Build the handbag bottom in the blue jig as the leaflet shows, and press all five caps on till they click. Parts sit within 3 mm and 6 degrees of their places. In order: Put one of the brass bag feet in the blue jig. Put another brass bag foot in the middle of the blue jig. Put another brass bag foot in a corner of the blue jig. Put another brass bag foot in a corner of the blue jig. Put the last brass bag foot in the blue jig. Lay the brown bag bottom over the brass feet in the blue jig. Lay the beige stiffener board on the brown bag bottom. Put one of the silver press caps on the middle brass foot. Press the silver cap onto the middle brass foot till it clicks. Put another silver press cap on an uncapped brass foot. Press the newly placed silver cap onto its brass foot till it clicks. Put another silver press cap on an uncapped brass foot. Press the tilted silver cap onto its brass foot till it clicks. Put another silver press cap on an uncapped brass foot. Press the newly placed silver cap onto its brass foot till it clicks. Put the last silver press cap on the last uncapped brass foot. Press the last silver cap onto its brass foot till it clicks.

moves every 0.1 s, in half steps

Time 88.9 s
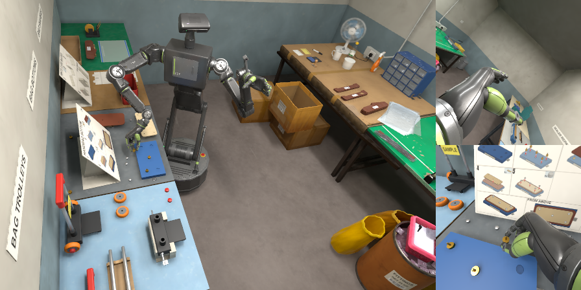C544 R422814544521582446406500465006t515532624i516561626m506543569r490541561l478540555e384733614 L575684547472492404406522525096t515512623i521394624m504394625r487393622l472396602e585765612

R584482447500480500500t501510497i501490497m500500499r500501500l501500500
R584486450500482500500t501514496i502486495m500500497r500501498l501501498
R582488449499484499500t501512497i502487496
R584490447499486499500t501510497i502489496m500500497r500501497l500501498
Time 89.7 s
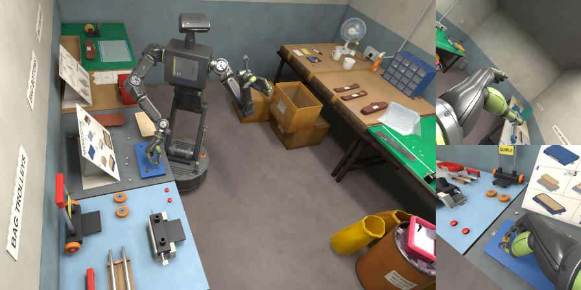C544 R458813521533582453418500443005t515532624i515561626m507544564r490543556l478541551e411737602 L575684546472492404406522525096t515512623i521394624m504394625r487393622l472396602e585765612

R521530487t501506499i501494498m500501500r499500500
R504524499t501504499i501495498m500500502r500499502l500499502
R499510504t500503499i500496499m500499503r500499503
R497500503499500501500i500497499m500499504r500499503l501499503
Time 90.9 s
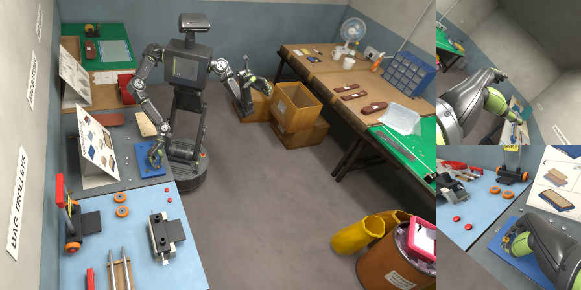C544 R459818520533582453418500442005t515532624i516560625m507545563r490543557l478542551e416741602 L575684547472492404406522525096t515512623i521394624m504394625r487393622l472396602e585765612

R496504501i501496499m500500501r500499501l500499501
R496510501501500499500t501507498i501493498m500499502
R497512503t501510497i501491497m500500501
R499510501m500500499r500501499l501501500
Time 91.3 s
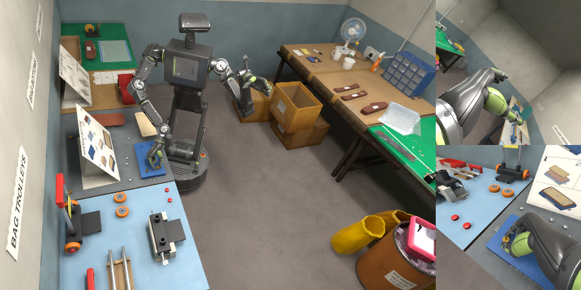C544 R459820520534582453418501442005t516533624i515561625m507544565r490542558l478541552e416743602 L575684546472492404406522525096t515512623i521394624m504394625r487393622l472396602e585765612

Rl501501499
Rt501512497i502488497
Rt501514496i502486496l500500499
Ri502486495m500500499
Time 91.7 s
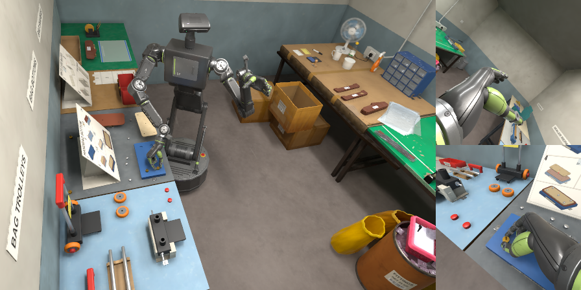C544 R459821520534582453419500442005t515533624i515560626m507545564r490543557l478542551e416743602 L575684547472492404406522525096t515512623i521394624m504394625r487393622l472396602e585765612

Rt501511497i502488496r499500499
Rt501508498i502491497
Rt501506498i501494498m499500500
Rt500505499i500495499m499500502r500500501l501500501
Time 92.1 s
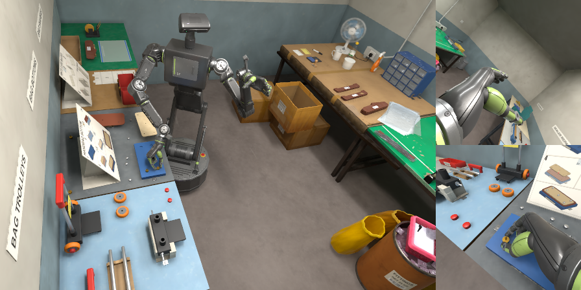C544 R459821520534582453418500442005t515532624i516561625m507545563r490543556l478542551e416743602 L575684547472492404406522525096t515512623i521394624m504394625r487393622l472396602e585765612

Rt500503499i500497499m500500502
Rt500501500i500499500m501500500l500500501
Rt500499500i501500500r500500499l500500499
Rt500497500i500502500
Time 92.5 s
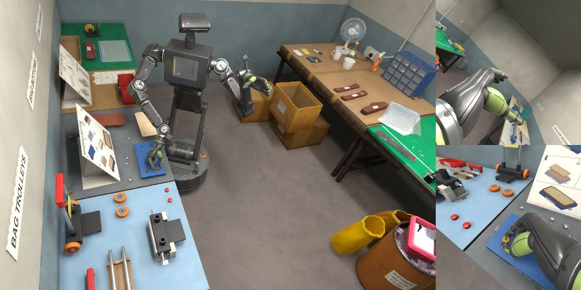C544 R459821520534582453418500442007t515531625i516562626m507545563r490543557l478542551e416743602 L575684547472492404406522525096t515512623i521394624m504394625r487393622l472396602e585765612

Rt500495500i500504500l500500499
Rt500493500i499508500m499499504r500499504l500499501
Rt500495500i499506500l501498506
Rm499500506r500497505l501499504
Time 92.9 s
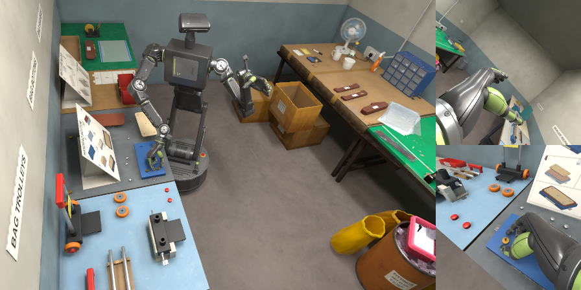C544 R459821520534582453418500442017t515525625i515569626m506544567r490542560l478540554e416743602 L575684547472492404406522525096t515512623i521394624m504394625r487393622l472396602e585765612

Rm500498504r500499505l500499503
Rm500498504r500499505l500500502
Rm500499504r500501503
Rm500500502r500500502
Rm500501502r500500501l501500502
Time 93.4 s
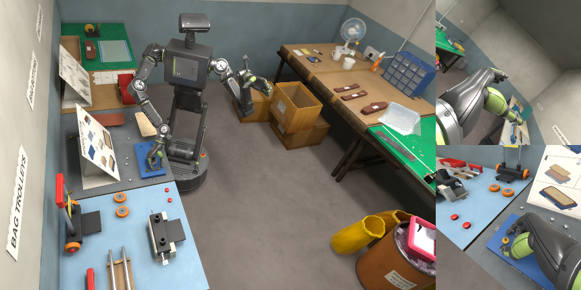C544 R459821520534582453418500442017t515524625i515570626m507542572r490540565l478540557e416743602 L575684547472492404406522525096t515512623i521394624m504394625r487393622l472396602e585765612

hold
R497492503r500500501
R493476510m500501501l500500501
R485456519m500501501e472462498
R467440535500502500500e452446501
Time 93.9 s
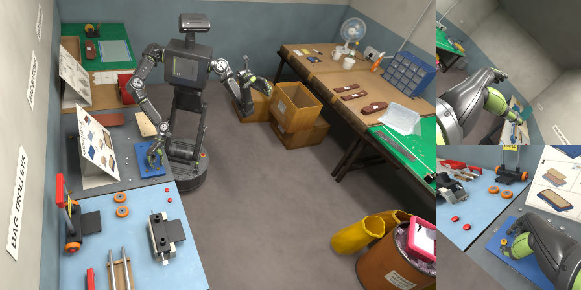C544 R458816521534582453418500442017t515524625i515570626m507543573r490540566l479539559e413739602 L575684546472492404406522525096t515512623i521394624m504394625r487393622l472396602e585765612

R451434550
R440436562500502500500
R432442568
R429444571499502499500
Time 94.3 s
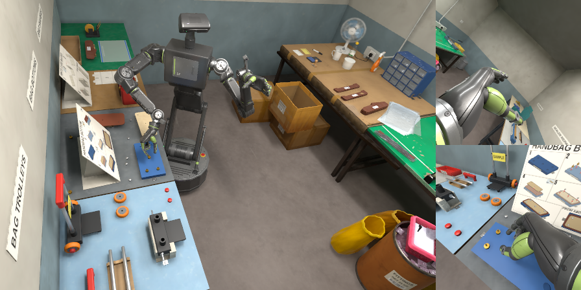C544 R446803534533582452418500443017t515524625i515570626m507543574r490540566l478539559e396727607 L575684547472492404406522526096t515512623i521394624m504394625r487393622l472396602e585765612

R428446572
R428448572500502500500
R429448571
R429448571500502500500e431460566
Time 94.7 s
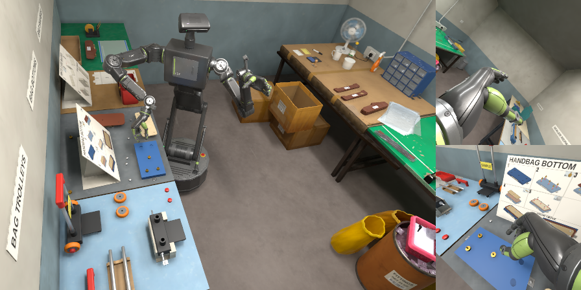C544 R431792549532581451417500445017t515524625i515570626m507543574r490540566l478539559e378718619 L575684547472492404406522526096t515512623i521394624m504394625r487393622l472396602e585765612

R428448572500504500500
R428448572e425484592
R426448571e424500608
R421448562500502500500e433504616
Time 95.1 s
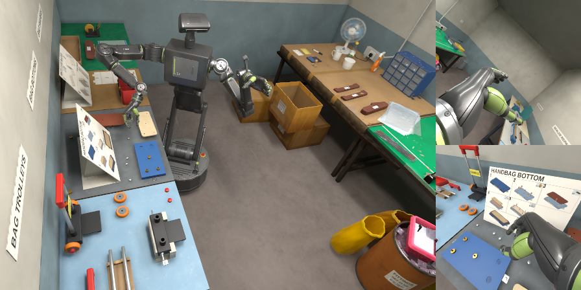C544 R415780564531581451416500446017t515524625i515570626m507543574r490540566l478539559e362714639 L575684547472492404406522526096t515512623i521394624m504394625r487393622l472396602e585765612

R416448553500504500500e443516623
R412450540500504500500
R406450526500506500500
R403452509500508500500
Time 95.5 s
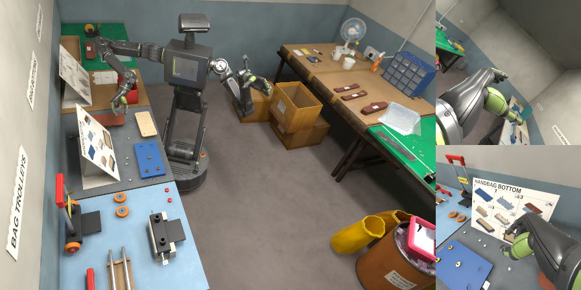C544 R396769573530581449414500449017t515524625i515570626m507543574r490540566l478539559e352717665 L575683547472492404406522526096t515512623i521394624m504394625r487393622l472396602e585765611

R400458498500508500500
R399460486499508499500
R399460481499508499500
R399460478499508501500
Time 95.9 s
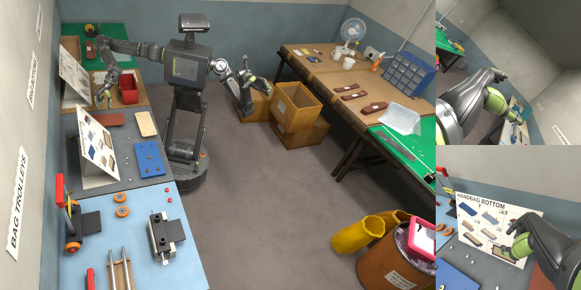C544 R374761571527580447411500454017t515524625i515570626m507543574r490540566l478539559e351721677 L574684547472492404406522525096t515512623i521394624m504394625r487393622l472396602e585765611

R399462478499508501500e502492507
R399462478499510501500
R401460479499510501500
R401464479500508500500
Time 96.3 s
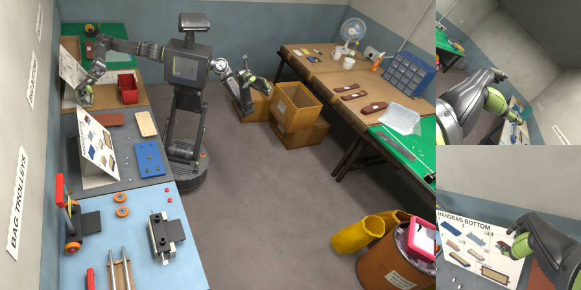C544 R351753566524580445408500460017t515524625i515570626m507543574r490540566l478539559e351719678 L574684547472492404406522525096t515512623i521394624m504394625r487393622l472396602e585765612

R401464479499508499500
R399476484497510500500
R399494489499510501500
R414530503499508501500
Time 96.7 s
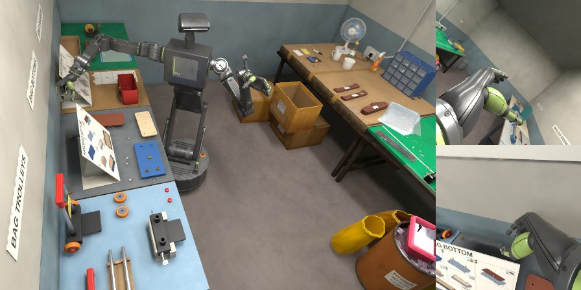C544 R329749562521580444406500466017t515524625i515570626m507543574r490540566l478539559e351718674 L574684547472492404406522526096t515512623i521394624m504394625r487393622l472396602e585765612

R432564518
R458590532
R481598537
R492602537
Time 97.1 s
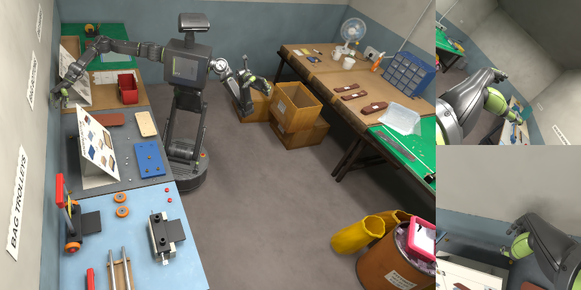C544 R318767567520580443405500467017t515524625i515570626m507543574r490540566l478539559e351722677 L574683547472492404406522526096t515512623i521394624m504394625r487393622l472396602e585765612

R495602537
R495602537
R496600535
R494602535
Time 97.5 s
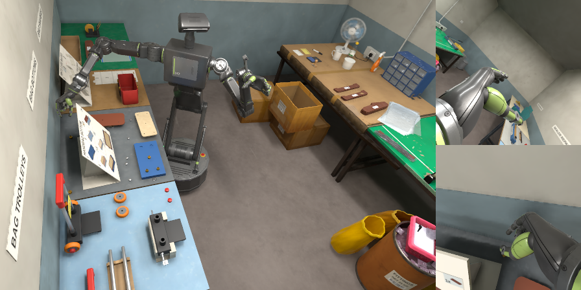C544 R317789574519580443405500467017t515524625i515570626m507543574r490540566l478539559e351726679 L574683547472492404406522525096t515512623i521394624m504394625r487393622l472396602e585765612

R495600534
R496596527
R500586517
R506568503
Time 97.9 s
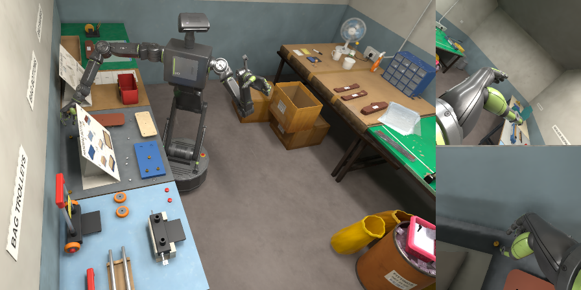C544 R316811579520580443406500467017t515524625i515570626m507543574r490540566l478539559e351731674 L574683547472492404406522525096t515512623i521394624m504394625r487393622l472396602e585765612

R506546494
R504520496500502500500
hold
hold
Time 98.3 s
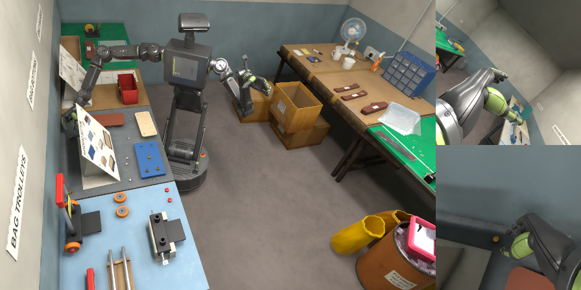C544 R316817578520580443405500468017t515524625i515570626m507543574r490540566l478539559e352735672 L574683547472492404406522526096t515512623i521394624m504394625r487393622l472396602e585765612

hold
R501498501
hold
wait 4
R504496501
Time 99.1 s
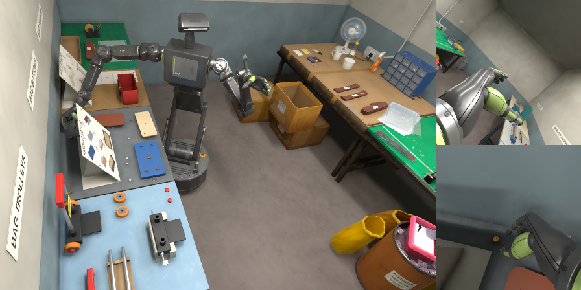C544 R316817578519580443405500468017t515524625i515570626m507543574r490540566l478539559e352735671 L574683547472492404406522525096t515512623i521394624m504394625r487393622l472396602e585765612

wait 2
R501496501
hold
R501498499
R504506487
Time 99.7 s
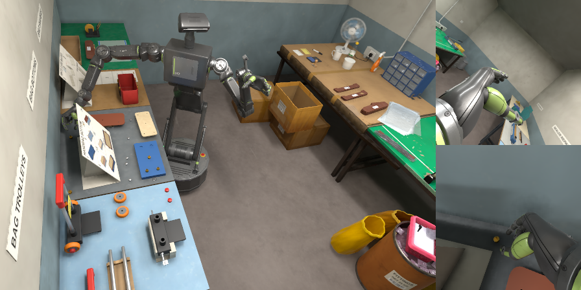C544 R316817578519580443405500468017t515524625i515570626m507543574r490540566l478539559e352735671 L574683547472492404406522525096t515512623i521394624m504394625r487393622l472396602e585765612

R507516473e507528476
R506524467e509536467
R505528469e512536467
R505524474
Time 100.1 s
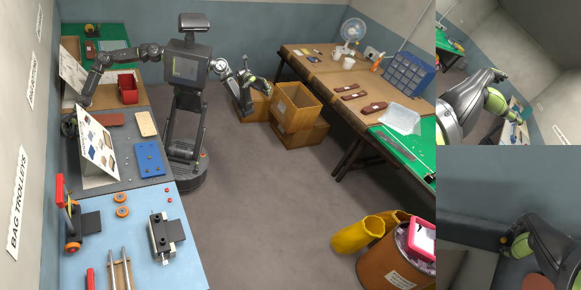C544 R318823571520580443405500468017t515524625i515570626m507543574r490540566l478539559e353741665 L574684546472492404406522525096t515512623i521394624m504394625r487393622l472396602e585765612

R505520486
R503508494
hold
hold
hold
